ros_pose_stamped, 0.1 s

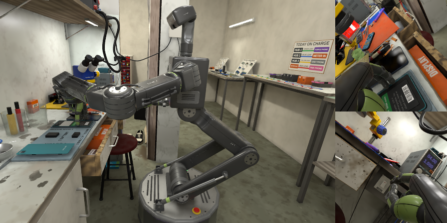R 283 -447 636, 71 5 -70, 70 5 71, 0, tips 33 78 95, 29 110 121, 6 40 64, -10 38 59, -22 38 54. L 514 146 752, 3 -1 -100, -7 100 -1, 59, tips 15 -10 125, 24 -85 126, 6 -84 126, -10 -41 61, -22 -40 55. Base. Camera 168 978 1071, -7 -95 -30, -100 5 5
right_pose: {position: {x: 0.2834, y: -0.4475, z: 0.6363}, orientation: {x: 0.627, y: 0.677, z: 0.282, w: 0.261}}
right_gripper: {position: 0.0000}
right_thumb: {thumb_x: 0.0330, thumb_y: 0.0781, thumb_z: 0.0947}
right_index: {index_x: 0.0286, index_y: 0.1099, index_z: 0.1213}
right_middle: {middle_x: 0.0055, middle_y: 0.0401, middle_z: 0.0641}
right_ring: {ring_x: -0.0100, ring_y: 0.0378, ring_z: 0.0585}
right_little: {little_x: -0.0221, little_y: 0.0376, little_z: 0.0543}
left_pose: {position: {x: 0.5143, y: 0.1457, z: 0.7521}, orientation: {x: -0.035, y: 0.999, z: -0.005, w: 0.014}}
left_gripper: {position: 0.0594}
left_thumb: {thumb_x: 0.0153, thumb_y: -0.0101, thumb_z: 0.1249}
left_index: {index_x: 0.0239, index_y: -0.0846, index_z: 0.1255}
left_middle: {middle_x: 0.0060, middle_y: -0.0844, middle_z: 0.1257}
left_ring: {ring_x: -0.0097, ring_y: -0.0406, ring_z: 0.0608}
left_little: {little_x: -0.0221, little_y: -0.0403, little_z: 0.0549}
base: {forward: 0.0000, left: 0.0000, turn_left: 0.000}

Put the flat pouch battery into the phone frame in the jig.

right_thumb: {thumb_x: 0.0332, thumb_y: 0.0776, thumb_z: 0.0948}
right_index: {index_x: 0.0291, index_y: 0.1098, index_z: 0.1216}
right_middle: {middle_x: 0.0055, middle_y: 0.0397, middle_z: 0.0646}
right_ring: {ring_x: -0.0101, ring_y: 0.0378, ring_z: 0.0584}
right_little: {little_x: -0.0219, little_y: 0.0375, little_z: 0.0542}
left_pose: {position: {x: 0.5129, y: 0.1629, z: 0.7561}, orientation: {x: -0.035, y: 0.999, z: 0.008, w: 0.014}}
left_gripper: {position: 0.0598}
left_thumb: {thumb_x: 0.0154, thumb_y: -0.0098, thumb_z: 0.1249}
left_index: {index_x: 0.0238, index_y: -0.0844, index_z: 0.1255}
left_middle: {middle_x: 0.0059, middle_y: -0.0840, middle_z: 0.1256}
left_ring: {ring_x: -0.0097, ring_y: -0.0406, ring_z: 0.0627}
left_little: {little_x: -0.0221, little_y: -0.0403, little_z: 0.0568}
